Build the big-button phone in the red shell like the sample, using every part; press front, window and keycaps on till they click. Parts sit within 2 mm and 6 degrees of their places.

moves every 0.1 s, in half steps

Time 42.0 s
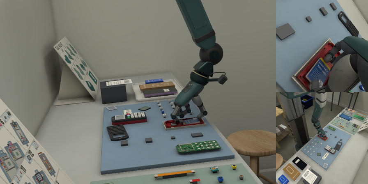C515 R535603531512599510403514480031t518516610i516577609m506545563e533462533

R500482500t500499502i500501502
R500478500i500501501
R500486500
Rt499499499i500502501m500499505
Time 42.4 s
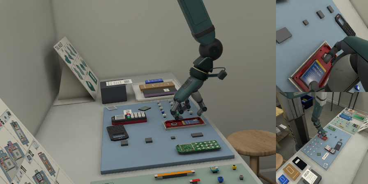C515 R535599531512599510403514480032t518515611i516578610m506545563e533458533

R501500501500500500500t498499499m500498507
Rm500498507
R500498500t499504496i501496497m500499508
R500488497m500500505
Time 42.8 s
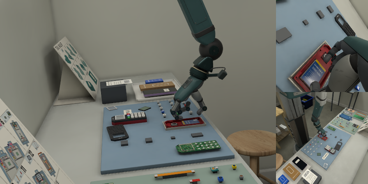C515 R535599531512599510403514480031t516515610i516579610m506543571e533458533

R499478489499500501500
R494476465493502505500t500502499i500498499
R489482438486504506500t500505499i500495499m500500499
R485490416480506507500t500502500i500498500m499500500
